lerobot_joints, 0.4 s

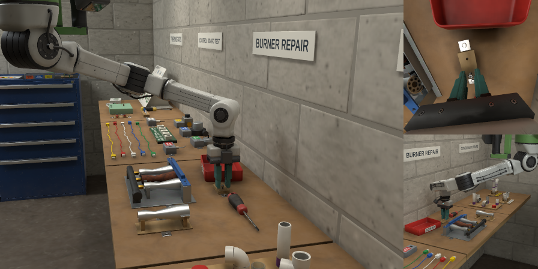R joints -47 74 101 77 -76 -76 58, 850 34 31, 0 0 -100, 100 -3 0, 20. Torso joints 474. Base. Camera 476 -1125 481, 25 94 -23, 97 -25 1
{"j1.pos": -46.6, "j2.pos": 73.8, "j3.pos": 101.1, "j4.pos": 76.7, "j5.pos": -76.4, "j6.pos": -75.8, "j7.pos": 58.2, "grip.pos": 22, "t1.pos": 473.7, "forward.pos": 0.0, "left.pos": 0.0, "turn_left.pos": 0.0}

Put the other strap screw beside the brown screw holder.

{"j1.pos": -46.6, "j2.pos": 74.1, "j3.pos": 100.9, "j4.pos": 77.0, "j5.pos": -76.6, "j6.pos": -76.2, "j7.pos": 58.0, "grip.pos": 24, "t1.pos": 473.7, "forward.pos": -0.1, "left.pos": 0.0, "turn_left.pos": 0.0}
